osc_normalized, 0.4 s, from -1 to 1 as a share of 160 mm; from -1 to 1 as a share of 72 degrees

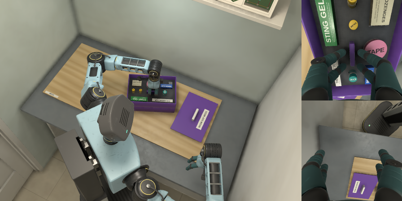R 382 -237 200, 0 0 -100, -69 72 0, 112, tips 19 -66 131, 19 66 131, -19 66 131, -19 -66 131. L 431 291 119, 1 3 -100, 57 82 3, 24, tips 19 20 131, 19 -20 131, -19 -20 131, -19 20 131. Base. Camera -90 -475 1555, 28 43 -86, 86 -50 3

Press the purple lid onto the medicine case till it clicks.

[0.002, -0.001, -0.001, 0.000, 0.000, 0.000, -1.00, 0.000, 0.000, 0.000, 0.000, 0.000, 0.000, 0.000, 0.000, 0.000, 0.000, 0.000, 0.000, 0.275, -0.373, 0.126, -0.008, 0.002, -0.426, 0.54, 0.000, 0.007, 0.000, 0.000, -0.007, 0.000, 0.000, -0.007, 0.000, 0.000, 0.000, 0.000, 0.000, 0.000, 0.000]
